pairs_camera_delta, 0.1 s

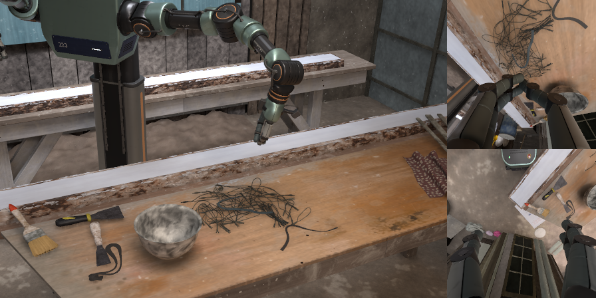R -660 -263 1487, -3 89 45, 94 17 -28, 126, tips 0 -75 146, 12 74 147, -12 74 147. L 111 -28 1656, -28 78 56, -4 57 -82, 0, tips 0 5 145, 12 -4 146, -12 -4 146. Camera 987, 3 -89 -45

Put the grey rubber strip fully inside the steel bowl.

R: position x=+1 y=-20 z=-11 rotation rx=+0.3 ry=+0.0 rz=+0.0 | L: position x=+0 y=-20 z=-10 rotation rx=+0.1 ry=+0.0 rz=+0.0 grip=+1 thumb thumb_x=+0 thumb_y=-2 thumb_z=-1 index index_x=+0 index_y=+2 index_z=-1 middle middle_x=+0 middle_y=+2 middle_z=-1
